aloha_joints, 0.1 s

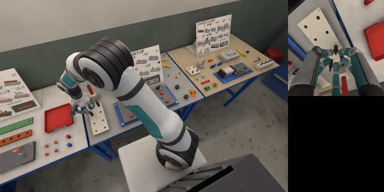R joints -37 36 98 0 46 29, 509 334 112, -1 0 -100, 99 12 -1, 30, tips 0 -23 146, 22 -7 147, 14 18 147, -14 19 146, -22 -7 146. Torso joints 740. Base. Head -23 55. Camera 8 160 825, 52 -23 -82, -40 -92 0
[-0.638, 0.636, 1.702, 0.001, 0.808, 0.512, 0.19, 0.000, -0.023, 0.146, 0.022, -0.007, 0.147, 0.014, 0.018, 0.147, -0.014, 0.019, 0.146, -0.022, -0.007, 0.146, 0.740, 0.000, 0.000, 0.000, -0.409, 0.968]

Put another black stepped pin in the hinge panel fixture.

[-0.637, 0.642, 1.704, 0.002, 0.800, 0.511, 0.19, 0.000, -0.023, 0.146, 0.022, -0.007, 0.147, 0.013, 0.018, 0.146, -0.014, 0.019, 0.146, -0.023, -0.007, 0.147, 0.740, 0.000, 0.000, 0.001, -0.409, 0.967]
